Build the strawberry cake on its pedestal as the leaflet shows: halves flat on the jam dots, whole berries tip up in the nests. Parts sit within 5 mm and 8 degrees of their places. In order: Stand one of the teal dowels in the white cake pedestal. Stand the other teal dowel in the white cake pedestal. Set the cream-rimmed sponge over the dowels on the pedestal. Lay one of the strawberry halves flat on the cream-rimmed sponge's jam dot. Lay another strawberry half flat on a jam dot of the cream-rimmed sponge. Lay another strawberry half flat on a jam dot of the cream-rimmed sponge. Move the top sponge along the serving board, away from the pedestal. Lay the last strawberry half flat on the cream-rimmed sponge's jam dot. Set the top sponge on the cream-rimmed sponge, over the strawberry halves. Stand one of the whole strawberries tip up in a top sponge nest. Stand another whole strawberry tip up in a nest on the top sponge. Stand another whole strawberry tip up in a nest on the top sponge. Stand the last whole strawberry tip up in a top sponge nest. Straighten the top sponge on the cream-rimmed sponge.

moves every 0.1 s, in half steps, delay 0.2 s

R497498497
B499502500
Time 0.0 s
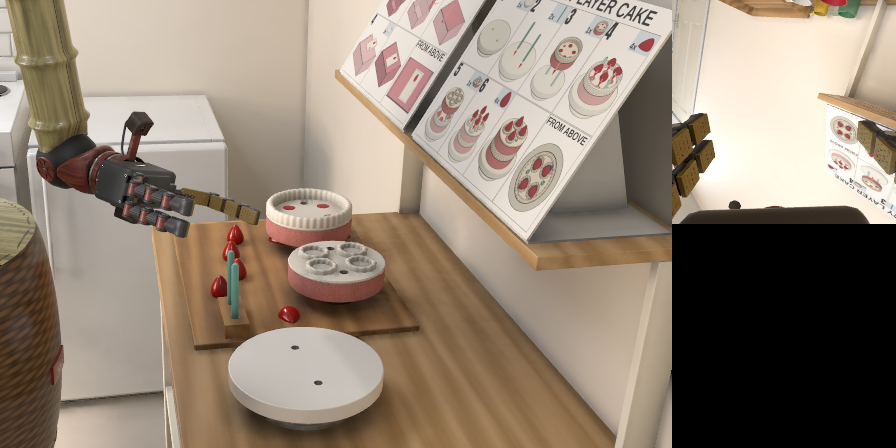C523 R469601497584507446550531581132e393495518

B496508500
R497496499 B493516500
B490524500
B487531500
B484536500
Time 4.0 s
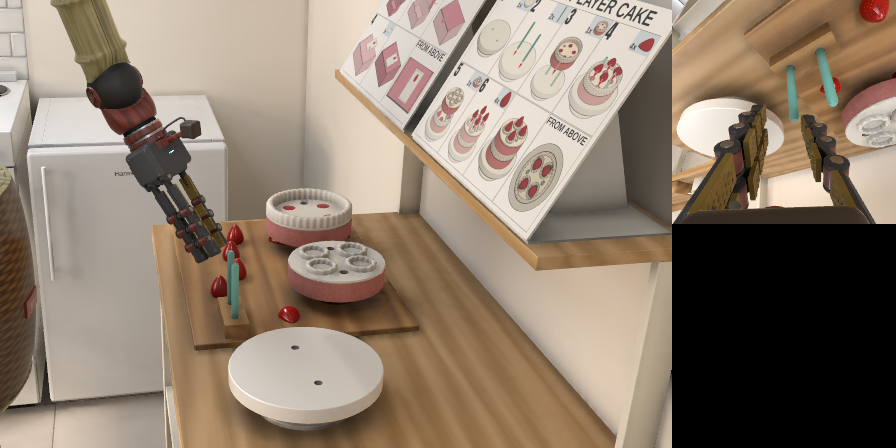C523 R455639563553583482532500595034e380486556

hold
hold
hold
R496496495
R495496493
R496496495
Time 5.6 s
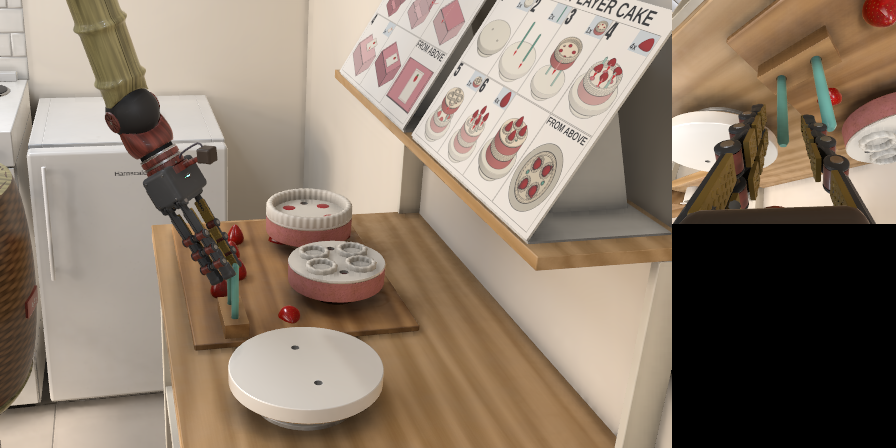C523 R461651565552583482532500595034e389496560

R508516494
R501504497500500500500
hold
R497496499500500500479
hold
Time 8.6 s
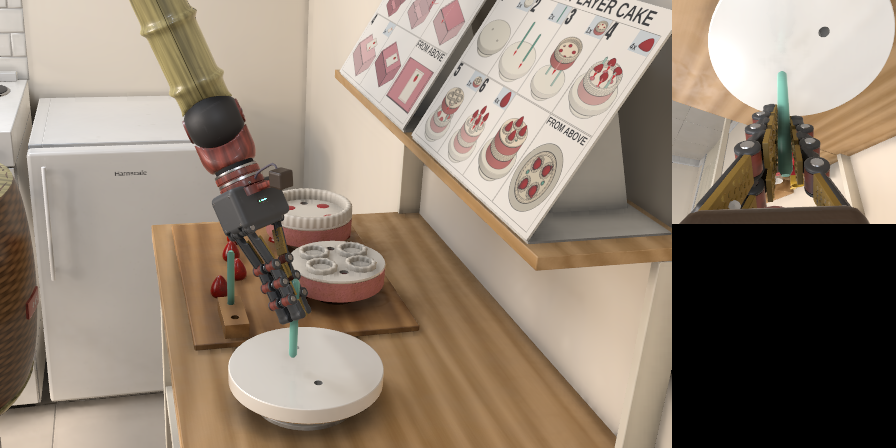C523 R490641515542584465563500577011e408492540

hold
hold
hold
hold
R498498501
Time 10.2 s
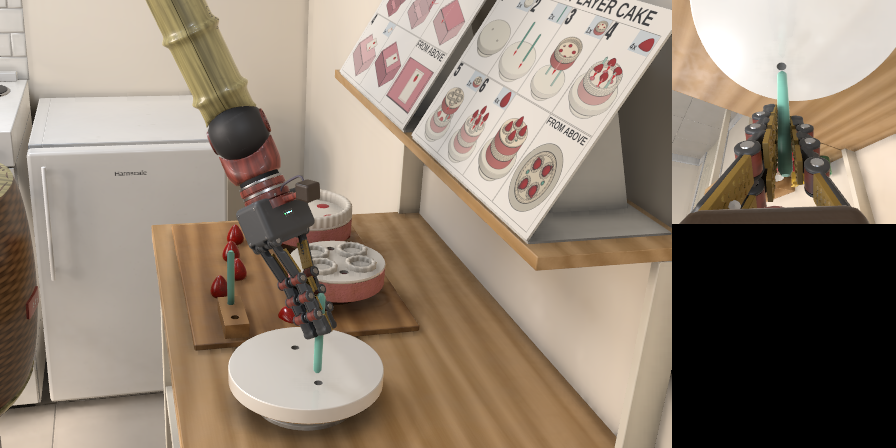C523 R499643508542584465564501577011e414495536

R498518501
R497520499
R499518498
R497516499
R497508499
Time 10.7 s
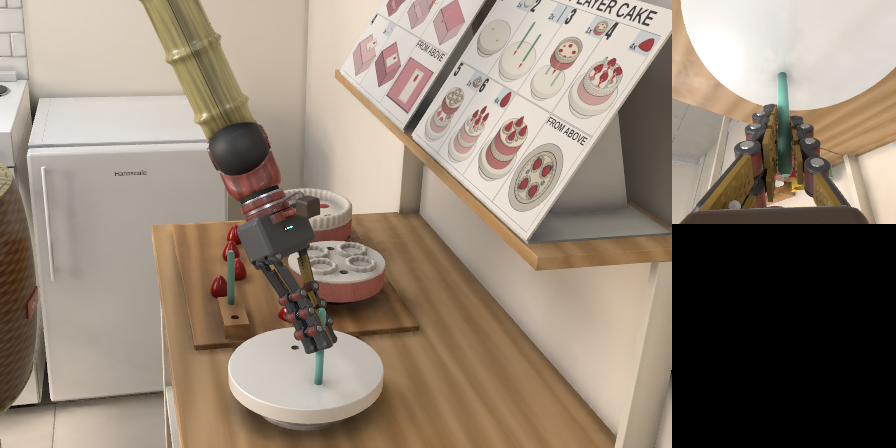C523 R499648508542583465564501577011e416500536

hold
hold
hold
hold
hold
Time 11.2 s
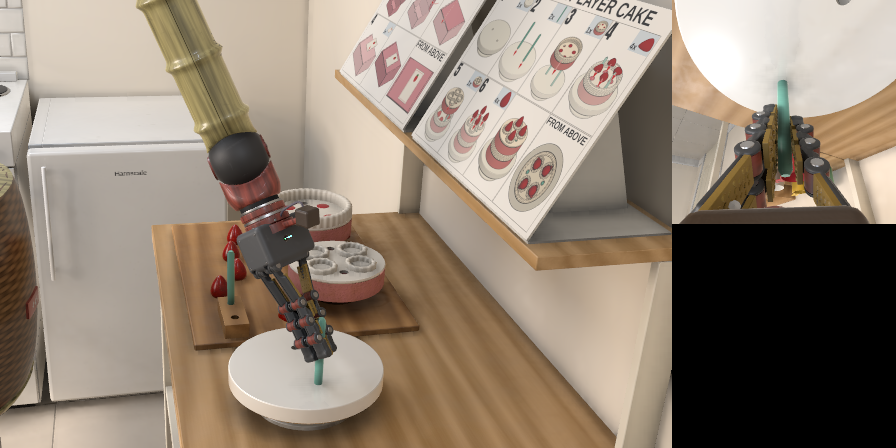C523 R499651508543583465564500577011e417502536

R496496502
hold
R496496500
hold
hold
R497496499500500500519
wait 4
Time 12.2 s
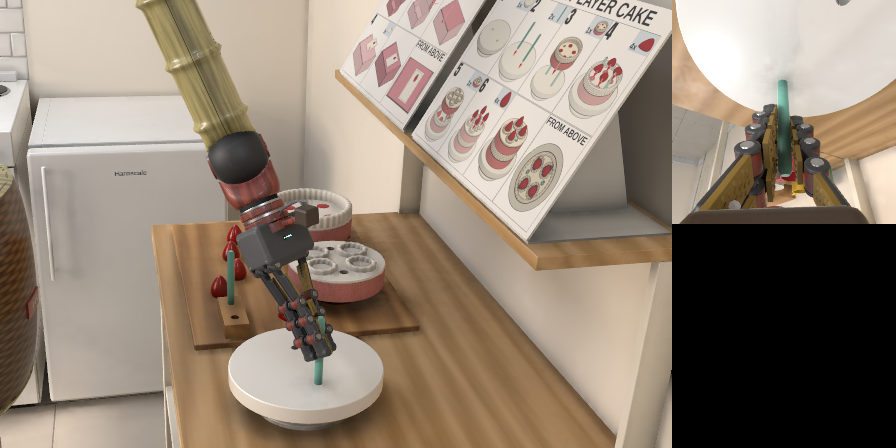C523 R499651508543583465564500577011e416502536

hold
hold
hold
hold
hold
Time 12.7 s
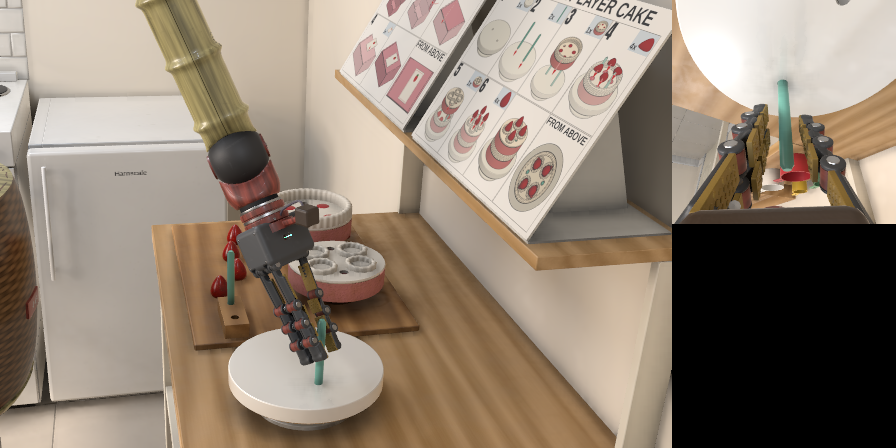C523 R499651508543583465564500577030e417502536

hold
hold
R497478499
R496456502
R491430510
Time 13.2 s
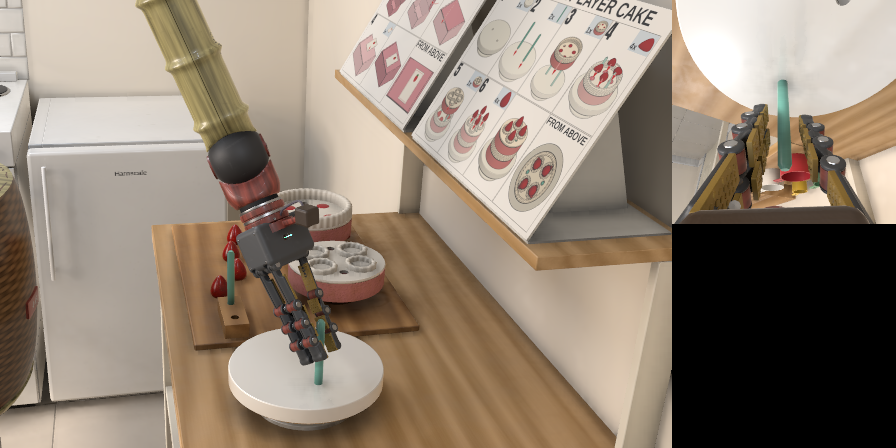C523 R499650508542583465564500577030e417502536

R481420521500498500504
R467436546500494500500
R449468569501490502500
R442492583501488502500
R442502585500486500500
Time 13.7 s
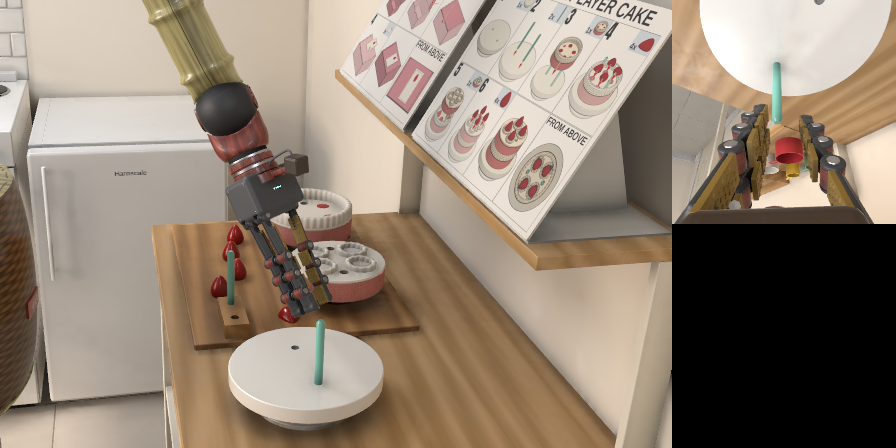C523 R494634515544583466561500579031e408489539

R441508586501486502500
R440506584503484501500
R440506584503484501500
R440506584503482501500
R440506584501480502500
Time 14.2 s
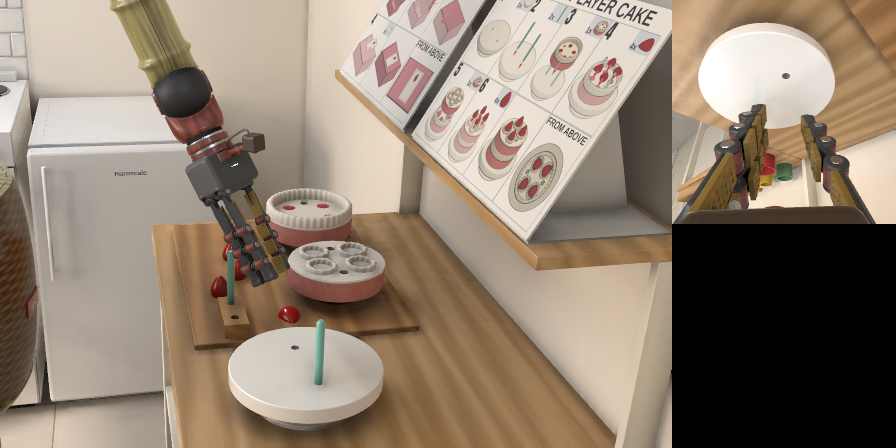C523 R479635538548583472550500587034e396486548

R440506584501480502500
R440506584503480501500
R442504583503478501500
R441504581503478501500
R444504578503478501500
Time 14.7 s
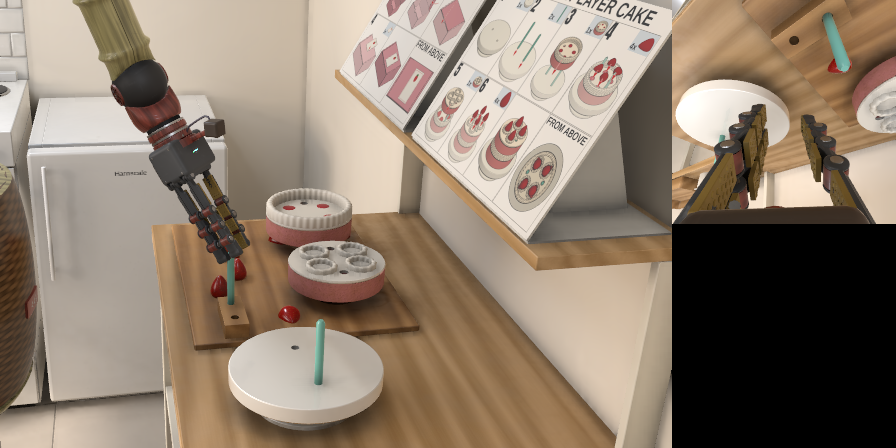C523 R463637561552583481534500594034e385485555

R456504560503482501500
R471502540503488501500
R484500520501494502500
hold
R497498499
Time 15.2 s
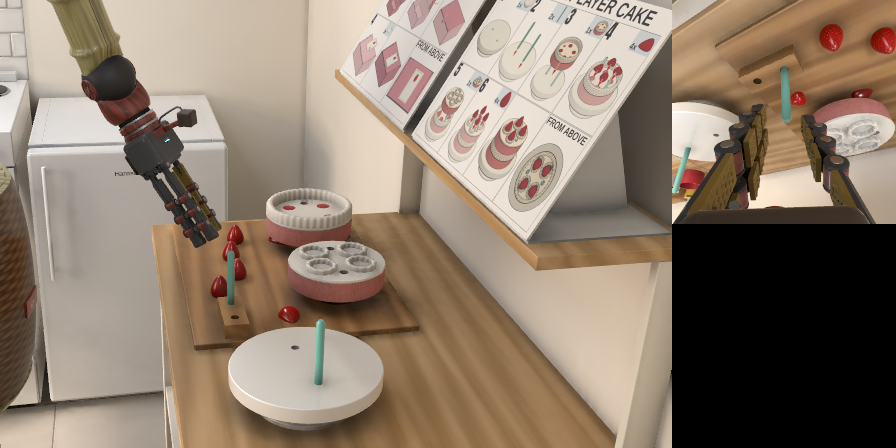C523 R451638577554583489520500598034e377485560

hold
R499500498
R505514496
R515530494
R523540493
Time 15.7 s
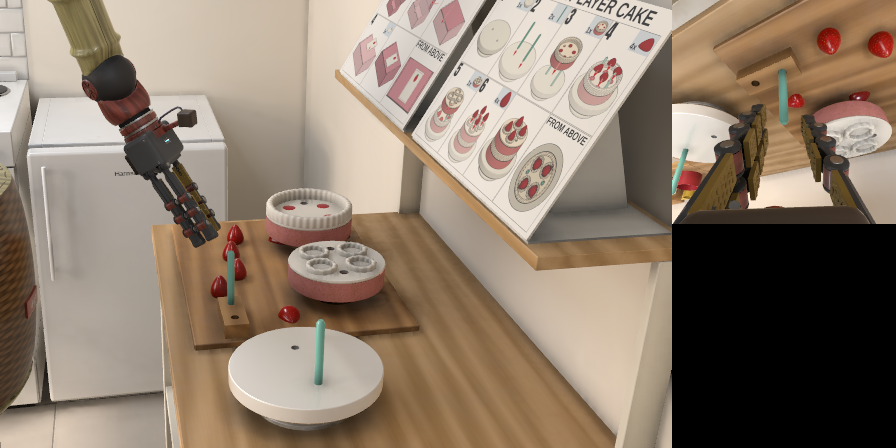C523 R452639578554584489520500598034e377485560

R527544491502500499494
R525546492
R525544492
R521538493
R517528495
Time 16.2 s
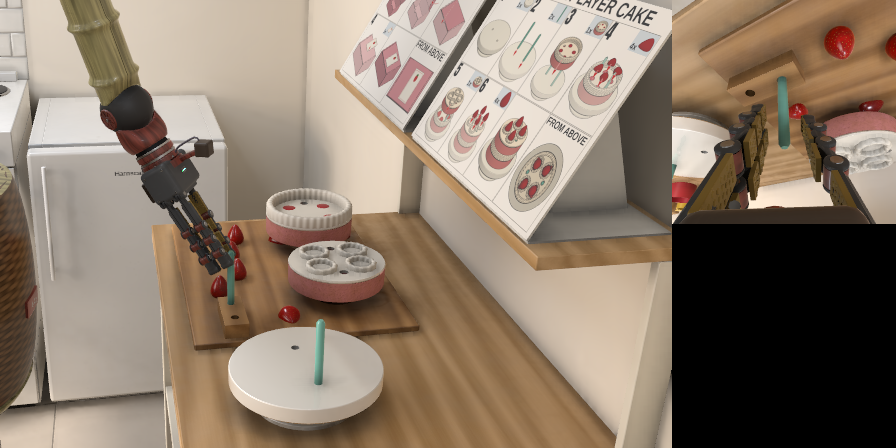C523 R458651576553584489520500598034e384496562

R507514495
hold
R499496498
R499496498499500498479
hold
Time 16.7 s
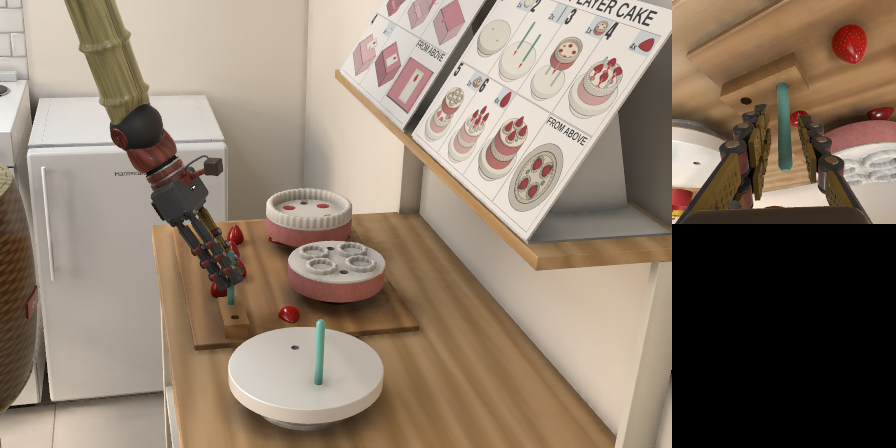C523 R461657575554584490520500598028e388502563

hold
hold
hold
hold
hold
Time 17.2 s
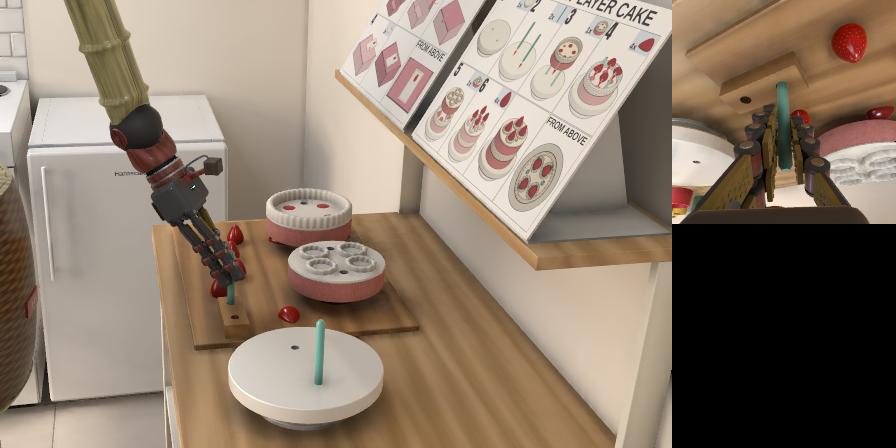C523 R462657576554583489520500598011e388503563

hold
R497482499
R497464499
R499440498
R499424492
R507420475501506502500
R516430454501512502500
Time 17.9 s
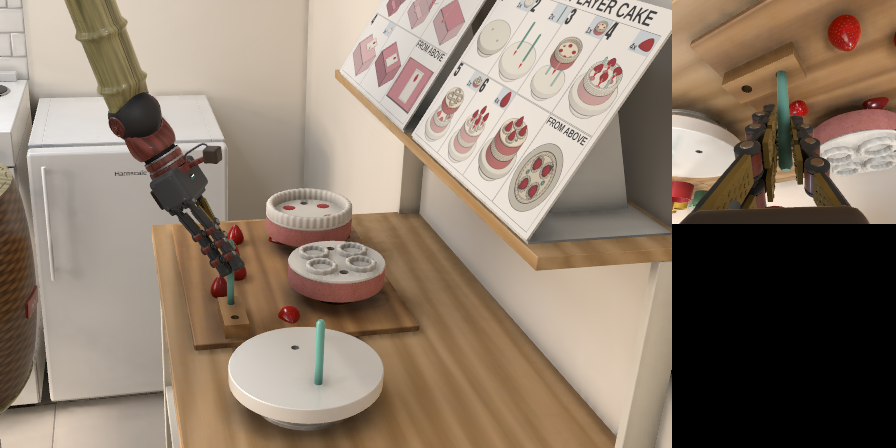C523 R462650576554583490520500598011e386497562

R529462429498520501500
R538492410498524501500
R540508405498526501500
R540506403499526498500
R536506405499524498500
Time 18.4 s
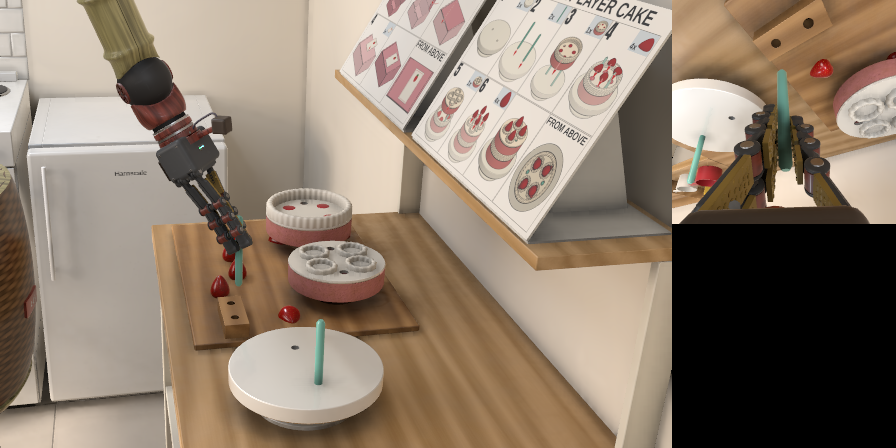C523 R467637562552584483531499595011e387486556

R532506411499522498500
R524504429497518499500
R517502452497512499500
R507500475
R501498491
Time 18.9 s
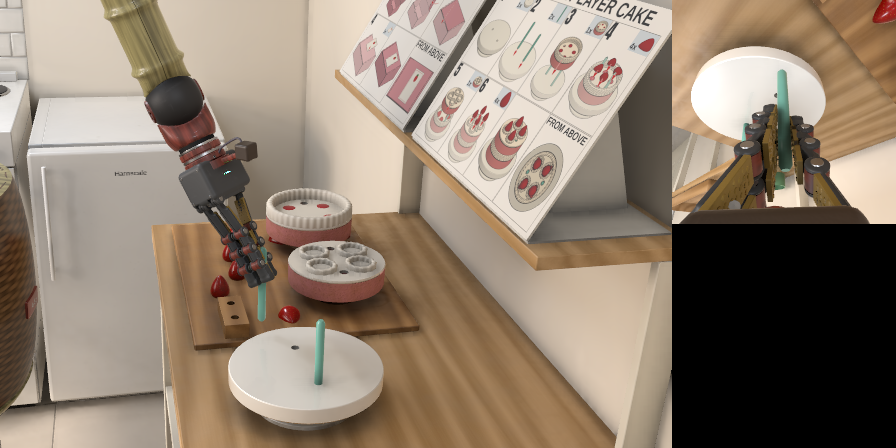C523 R478640539547584473550499587011e395489549

R497498497500502500500
R497498499
hold
R502498495
R517500489
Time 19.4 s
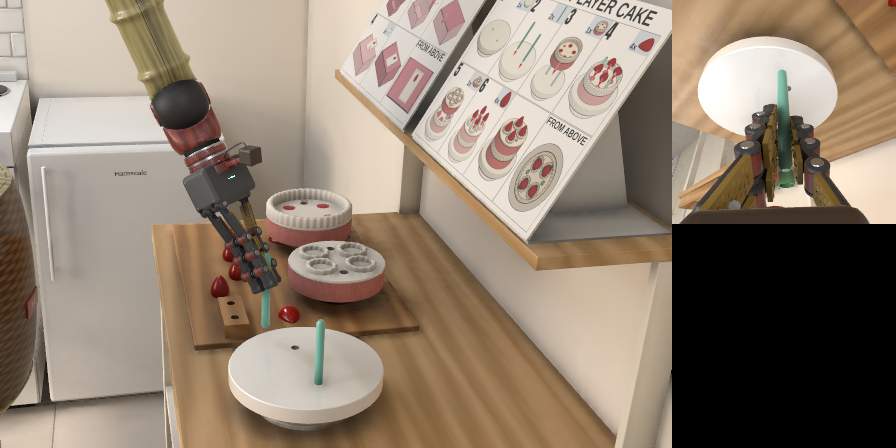C523 R479640537547584471553500585011e397489548

R531502481
R544504475
R547506474
R532512482
R513514490
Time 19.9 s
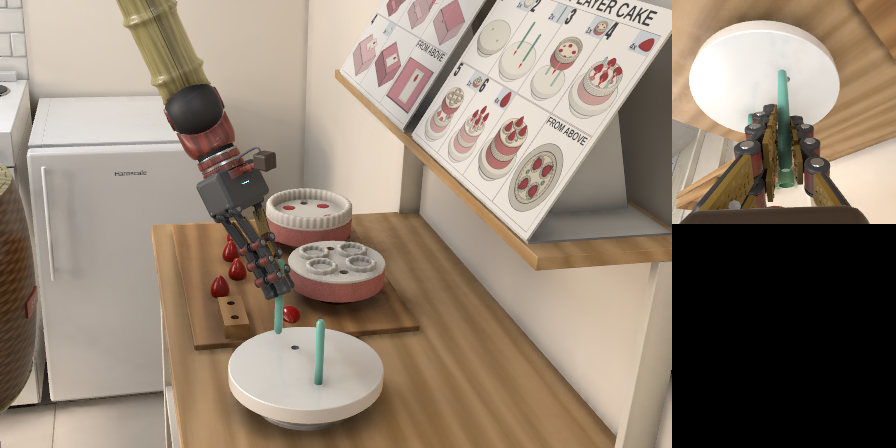C523 R485641534546584471553500585011e402491547

R500516496
R497516499
R497518499
R497520499
R499520498
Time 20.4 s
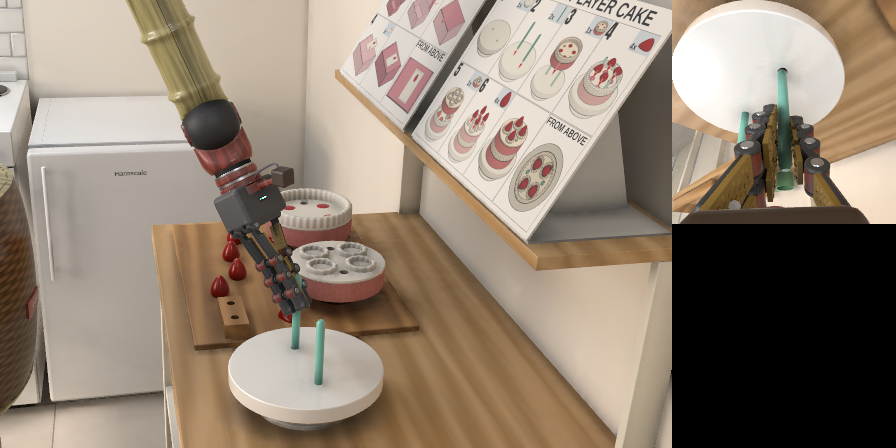C523 R490646531546584471553500585011e407496546

R497516499
R497508497
hold
hold
R497498499500500500500
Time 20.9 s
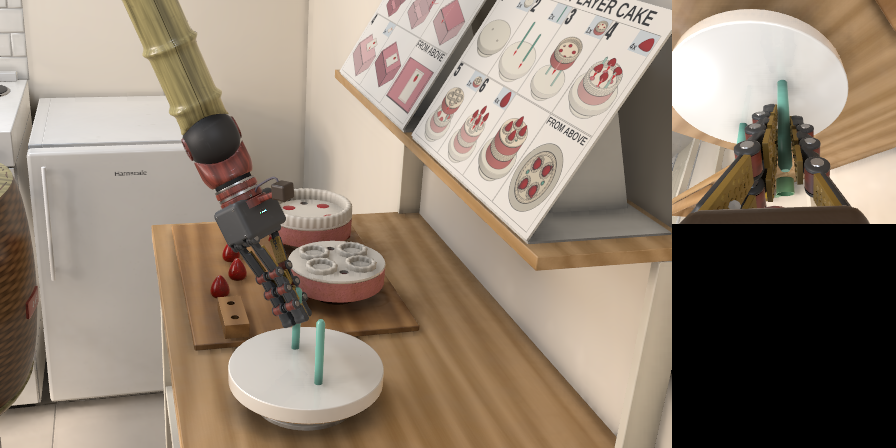C523 R490651531547584471553500585011e408500546

hold
hold
hold
hold
hold
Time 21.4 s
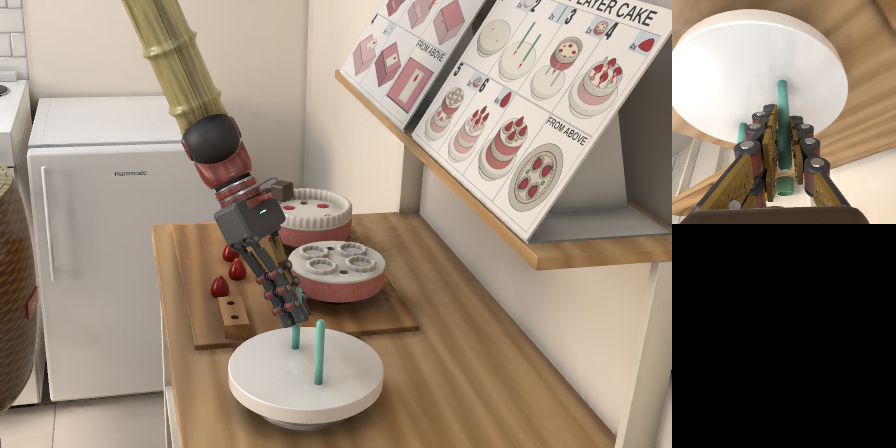C523 R490651531547584471553500585011e408500546

hold
hold
R497496499500500500519
hold
hold
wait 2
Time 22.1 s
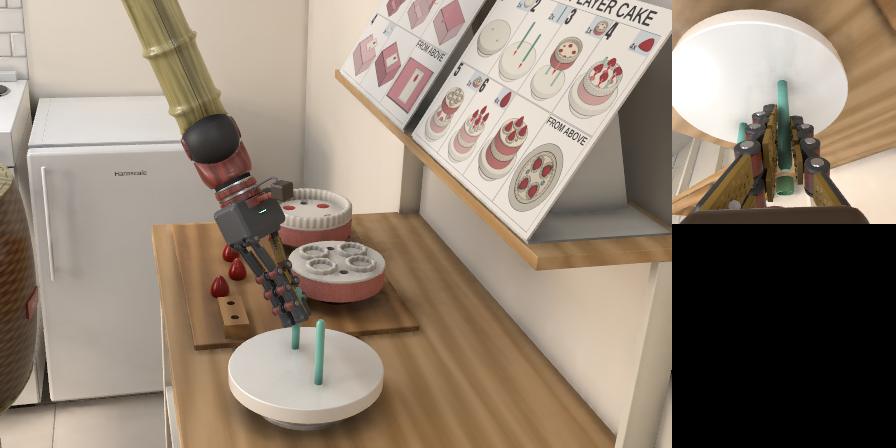C523 R490651531547584471553500585011e408500547

hold
R498498496
hold
hold
hold
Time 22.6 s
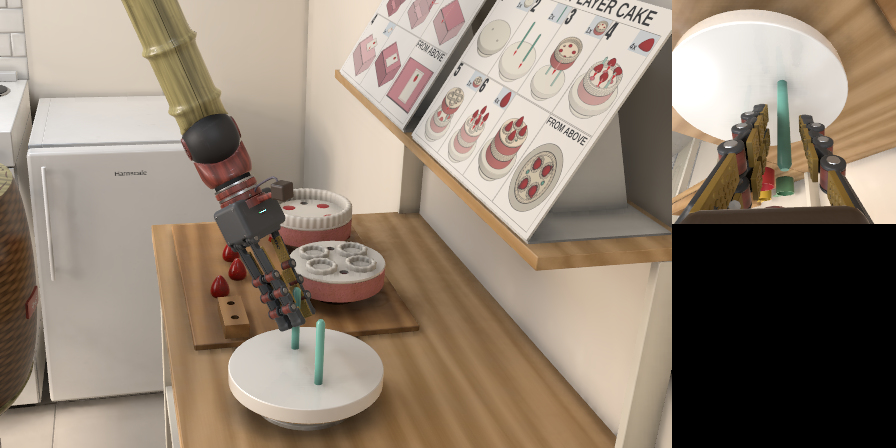C523 R490651531547584471553500585030e408500546

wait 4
R497478497
R496454500503500501500
R496428510507500506500
R491418521510500513500
R491442530514500518500
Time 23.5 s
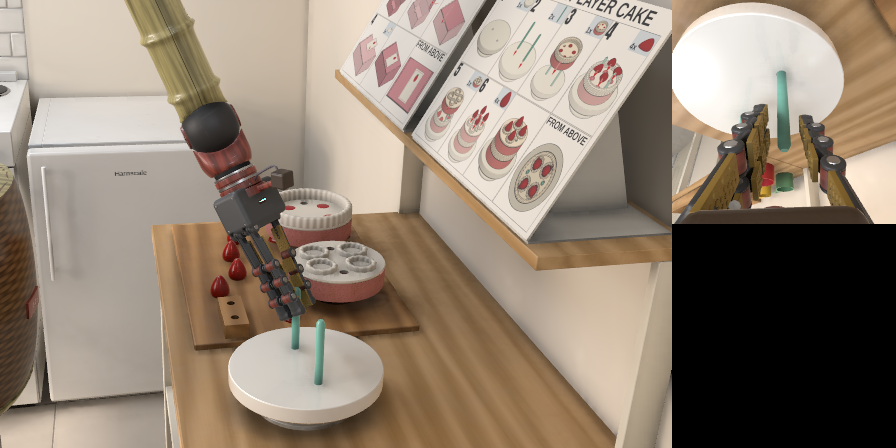C523 R490645532546584472553499585030e406496546

R491476534516502522500
R492496534514502522500
R493498535513502521500e541484509
R489496535513502521500
R484492539516500522500
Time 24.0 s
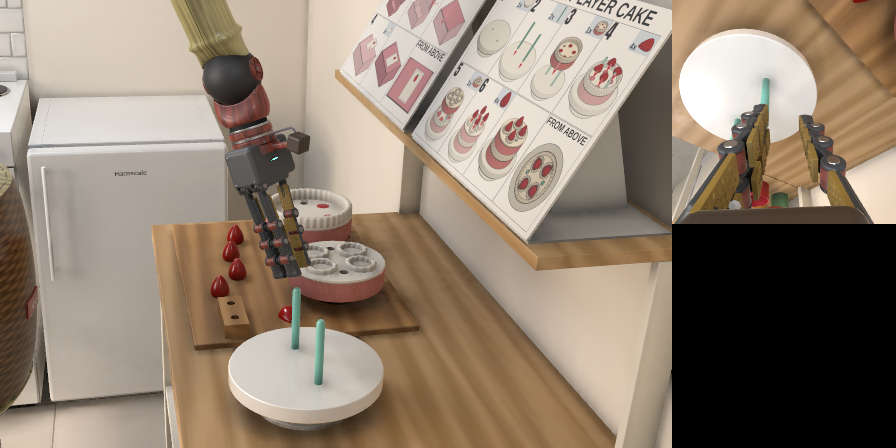C523 R488634540531593482554499584030e414478547

R482498549517500525500
R484500559516502528500
R483500568518502527500
R483500583519502505500
R482498592517502480500
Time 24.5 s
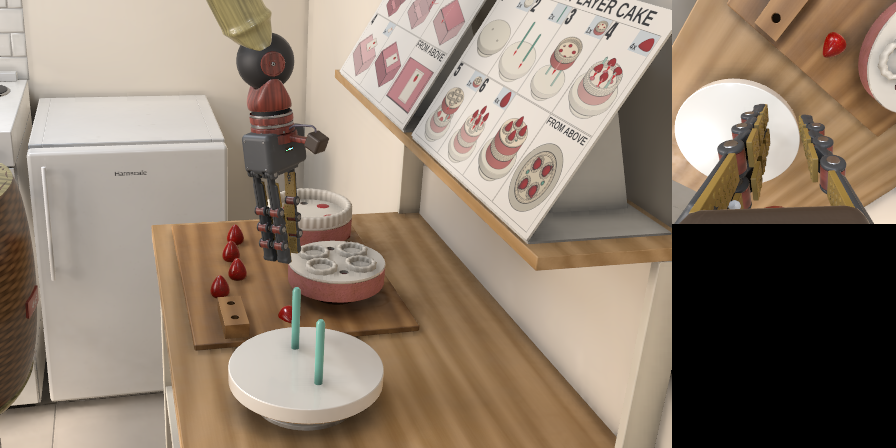C523 R485634554509599494555500583030e419477550

R481496564511500480500
R487496525505500491500
hold
hold
hold
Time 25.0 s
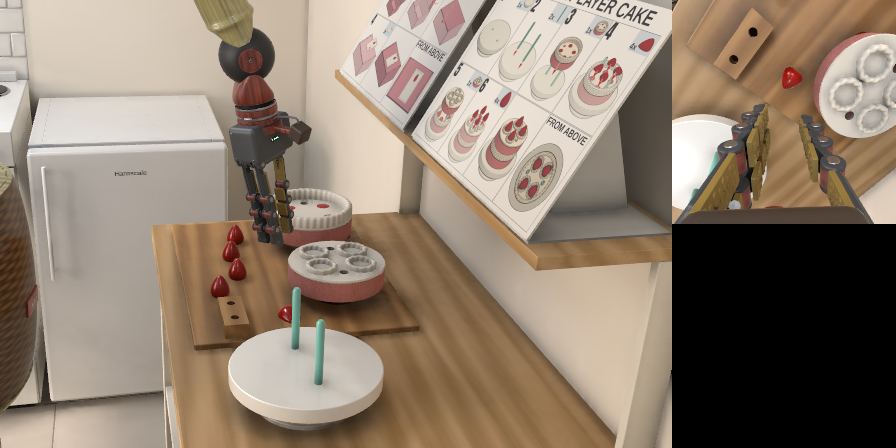C523 R481634569517598503556488582030e416476555

R497496503501500497540
R493496514503500492540
R491496521505500487540
R493496525507500486540
R496496521505502487540
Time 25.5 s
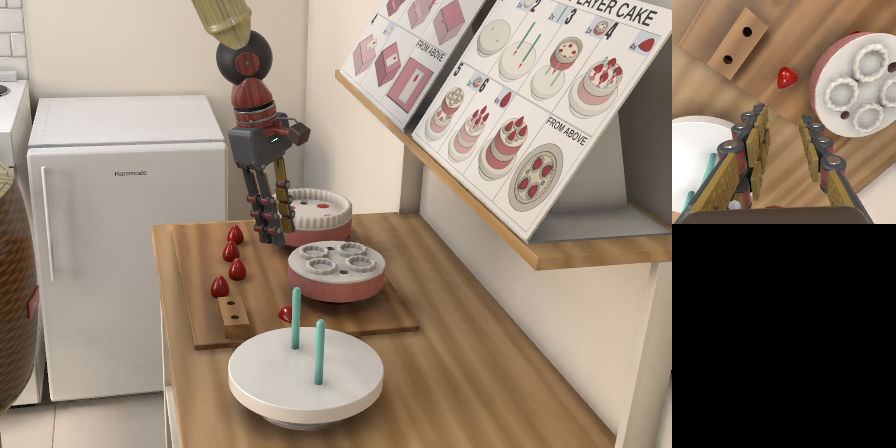C523 R482634571520598505555484582032e415475555

R497498514503502486537
R495498519505500485500
R491498530509500485500
R491496530509500485500
R490496548515500474500
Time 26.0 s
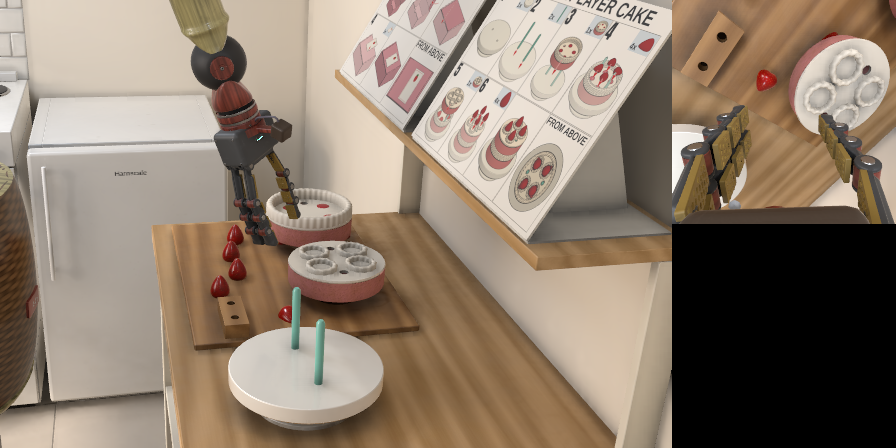C523 R481634577533594509553473581074e413475558

R488498579523500458500
R481498599533500449500
R478496607539498449500
R476496608542494465500
R475496606541490489500
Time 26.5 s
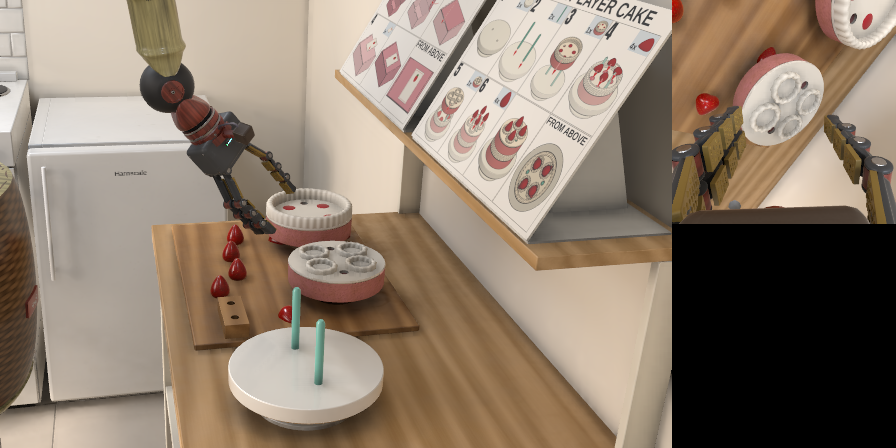C523 R478634596561574526539442572080e413479567

R477496605537488511500
R475498601532486525500
R478496587525486529500
R485496563516488523500
R489498535508492514500
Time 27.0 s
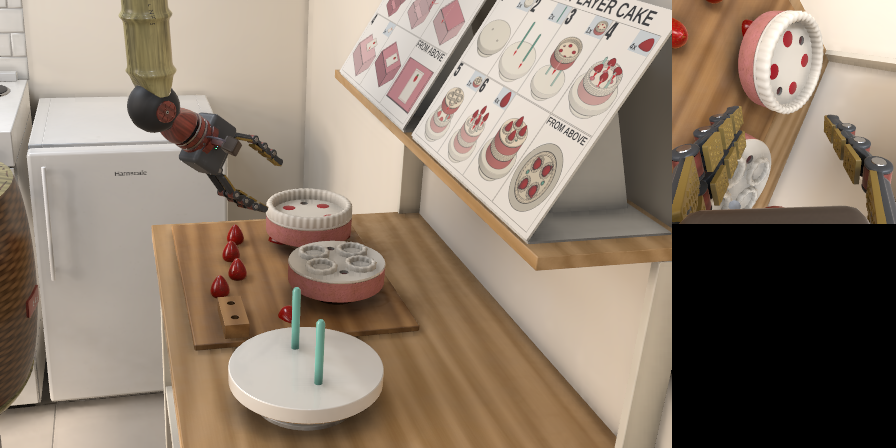C523 R472634625558563553537423552080e416488579

Re527502513
R497496499503498501500
Re525500513
hold
R497498499
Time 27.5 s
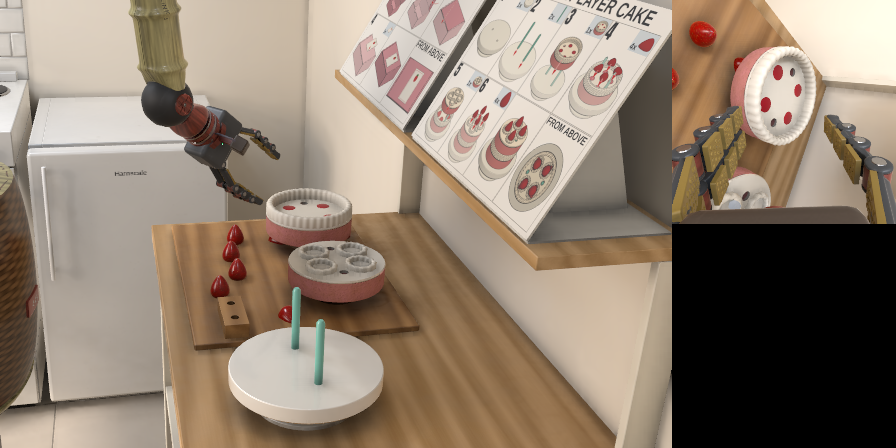C523 R470634632550564559541423549080e416487580

hold
R503510501
R508528503503500497500
R514550507507500495500
R519566509508498494500
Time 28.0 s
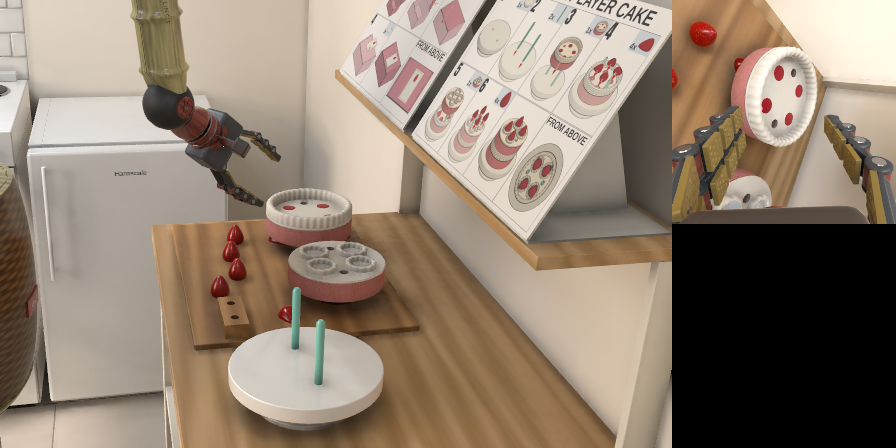C523 R471636632550564559541423549080e417488580

R522574510508498492500
R522576510508498492500
R518564512510498492500
R514548514510500492500
R512532514511500491500
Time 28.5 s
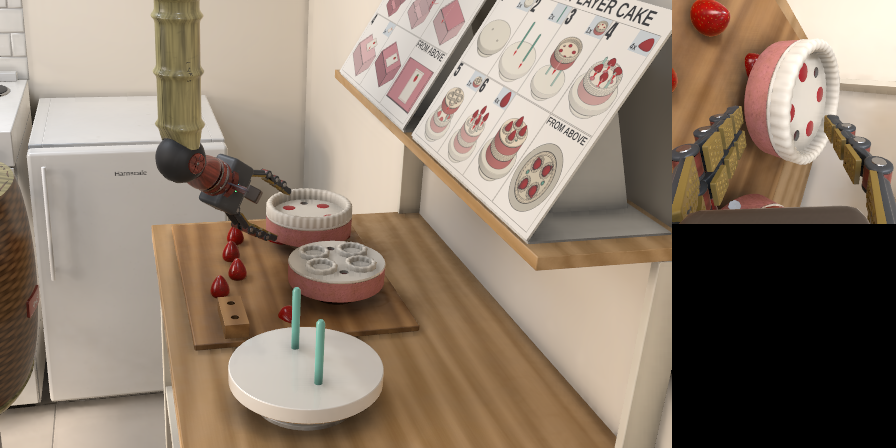C523 R477656636552557564536418544080e430509586

R511520515512500488500
R513512516516500487500
R517508519521500483500
R516506517521500483500
R513502516520500485500
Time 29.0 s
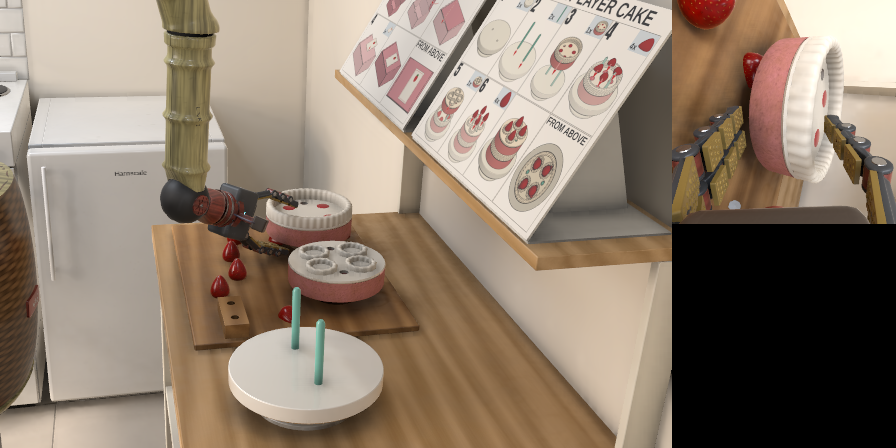C523 R481664641557543570527410533080e436527589

R511496515516500487500
R507496512511500489500
R502492506508500492500
R499486498508500494500
R495484493510500494500
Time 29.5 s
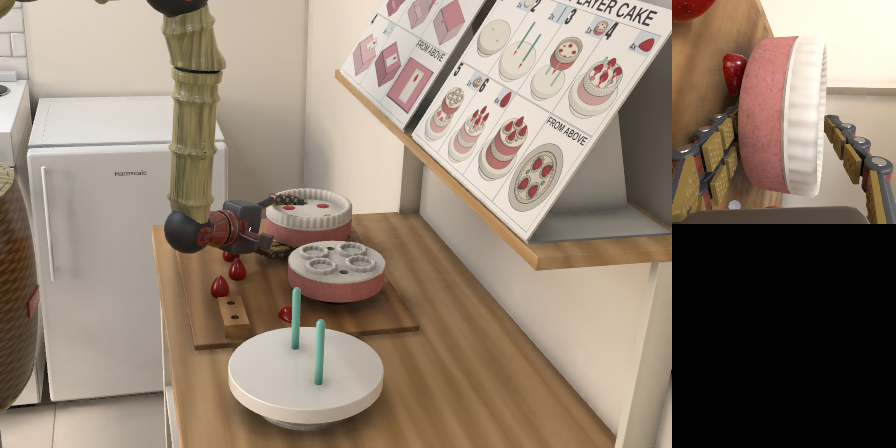C523 R484665645561525575516403520080e439541591

R495484493508500492500
R497486497507500495500
hold
hold
R499496498499500498469
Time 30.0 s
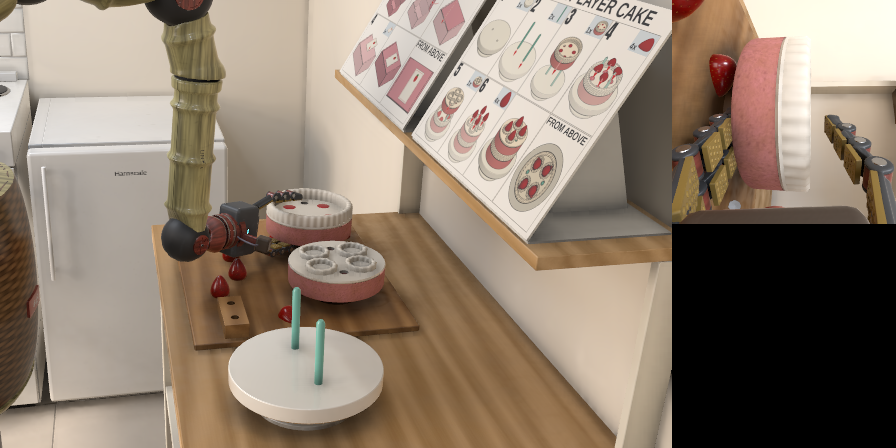C523 R484662644562517577511401513080e439545590

hold
hold
hold
hold
hold
hold
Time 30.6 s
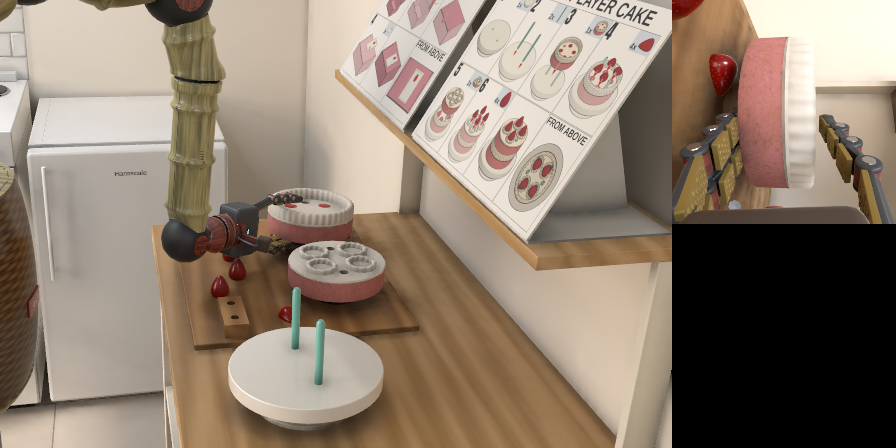C523 R484662644562517577511401513066e439545590

hold
hold
hold
R496486495506500498500
R495476493508500494497
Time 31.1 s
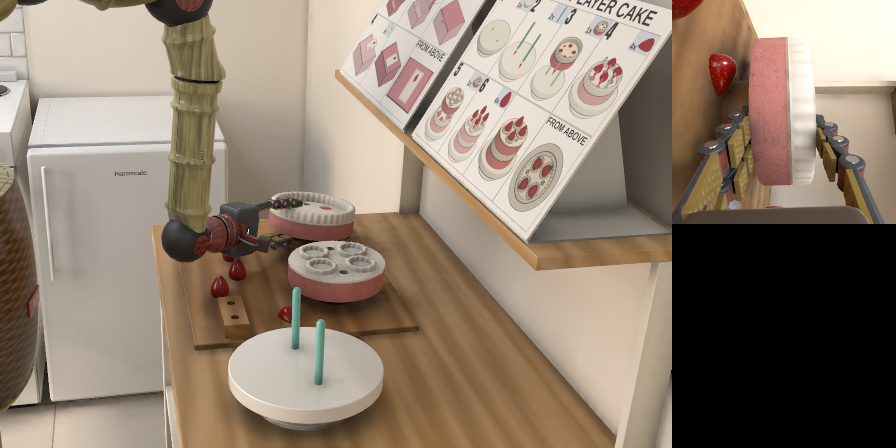C523 R484662645562517577510401513052e439545590

R494462490512500488500
R490450487517500484505
R483436481518500486500
R483424475515500489500
R482422458510498492500
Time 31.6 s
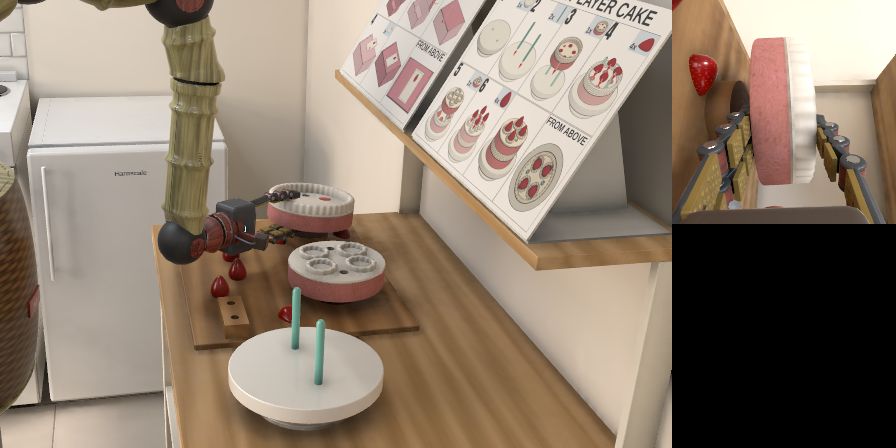C523 R482655642563506578504400505053e439544589

R482430436508498492500
R487448412
R490466398
R492476393503498497500
R493478390
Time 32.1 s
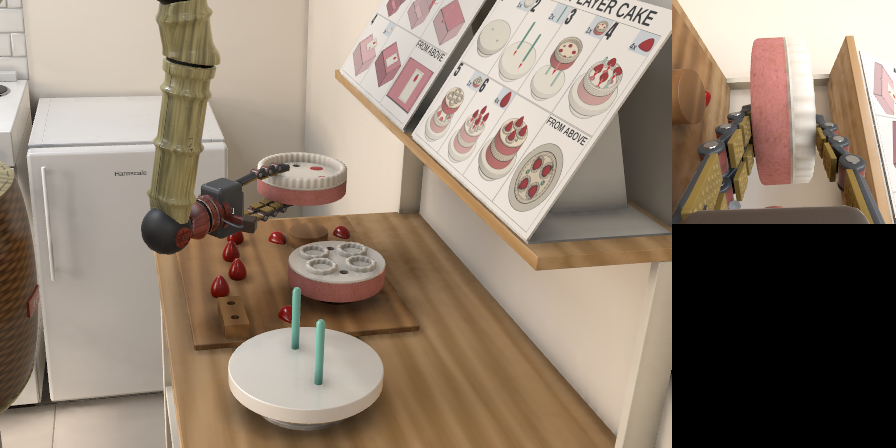C523 R479639629562499578500400499052e441535577

R490478389502498499500
R490478389502498499500
R491480391
R490482389503500497500
R490484389503498497500
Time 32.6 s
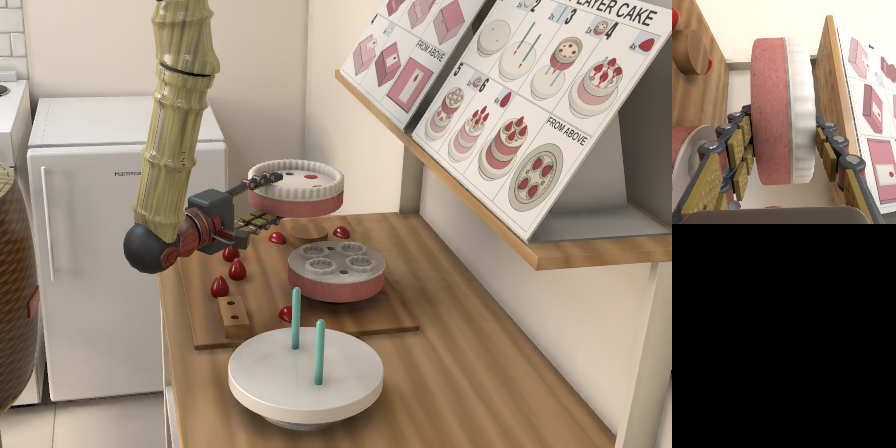C523 R477634601560499580500400499052e445530545

R490488389
R490490389502500499500
R490492389502500499500
R492494388501498497500
R490496389
